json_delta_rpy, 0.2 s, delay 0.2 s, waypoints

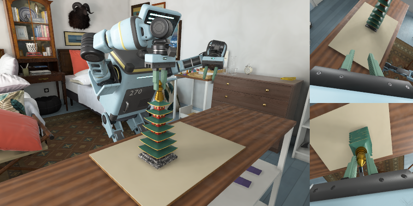R 579 -277 322, -1 -1 -100, -7 -100 1, 24. L 532 122 314, 23 -63 -74, -94 -35 0, 37. Base. Camera 1113 -774 477, -72 64 -29, 66 75 2

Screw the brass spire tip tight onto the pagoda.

{"right": {"position": {"x": -0.2, "y": 0.2, "z": -0.7}, "rotation": {"roll": -0.4, "pitch": -0.5, "yaw": -51.1}, "grip": 0.00}, "left": {"position": {"x": 0.0, "y": -0.1, "z": -0.1}, "rotation": {"roll": 0.1, "pitch": 0.1, "yaw": -0.3}}, "base": {"forward": 0.1, "left": 0.0, "turn_left": 0.0}}
